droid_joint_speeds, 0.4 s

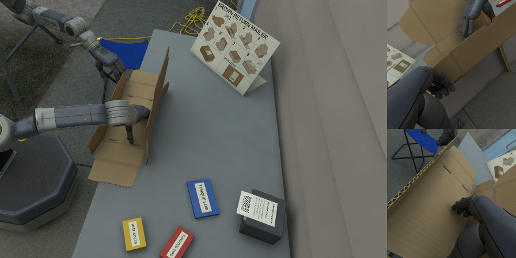R joints 14 68 -68 42 93 -66 -75, 632 -44 835, 15 1 -99, 4 100 2, 96, tips 16 -12 122, 22 105 124, 4 106 125, -12 107 122, -28 104 103. L joints 93 37 -106 112 38 -41 6, 475 180 829, 28 -23 -93, -90 26 -34, 48, tips 15 -16 124, 21 -78 125, 4 -79 126, -12 -79 122, -28 -81 109. Torso joints 539. Base. Camera 793 -675 1663, 4 63 -77, 98 12 15

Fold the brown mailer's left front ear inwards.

[0.00, 0.00, 0.00, 0.00, 0.00, 0.00, 0.00, 0.08, 0.000, 0.000, 0.000, 0.000, 0.000, 0.000, 0.000, 0.000, 0.000, 0.000, 0.000, 0.000, 0.000, 0.000, 0.000, -0.48, -0.45, 0.55, -0.11, -0.67, -0.37, 0.50, 0.51, 0.000, 0.000, 0.000, 0.000, 0.000, 0.000, 0.000, 0.000, 0.000, 0.000, 0.000, 0.000, 0.000, 0.000, 0.000, -0.001, 0.000, 0.000, 0.000]
